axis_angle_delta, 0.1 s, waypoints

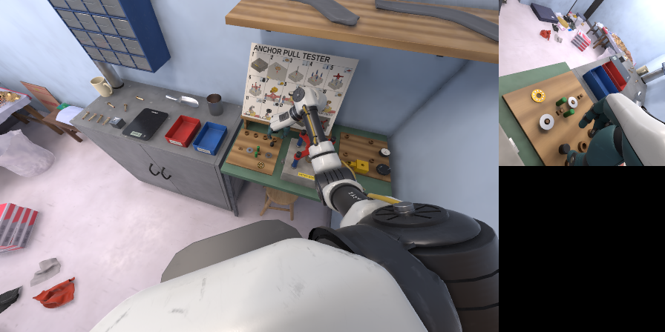R 519 -298 930, 12 -2 -99, 25 97 1, 22, tips 15 21 125, 15 73 126, 6 43 74, -10 40 66, -22 39 60. Base. Camera 58 -25 1537, 50 -16 -85, -30 -95 0

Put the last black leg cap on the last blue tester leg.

position: 2.2 -0.2 -2.8; rotation: -0.08 0.99 -0.11 1.8; gripper: 2.1; thumb: 0.0 0.0 0.0; index: 0.0 -0.2 -0.1; middle: 0.0 0.0 0.1; ring: 0.0 0.0 0.0; little: 0.0 0.0 0.0
base: 0.0 0.0 0.0
